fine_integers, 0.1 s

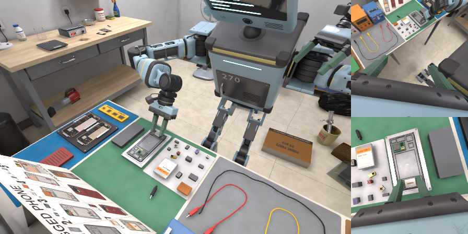R 547 -185 893, 48 -1 -88, -1 -100 0, 34. L 260 234 1189, 47 -42 -77, -76 -64 -11, 110. Base. Camera 984 209 1452, -63 -44 -64, -57 82 0
54652,-18466,89260,30397,-199,7760,3438,26020,23379,118907,25140,-12232,9597,11000,0,0,0

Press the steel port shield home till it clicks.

54736,-18466,89366,30392,-198,7759,3438,26020,23379,118904,25140,-12232,9597,11000,-3,-1,0
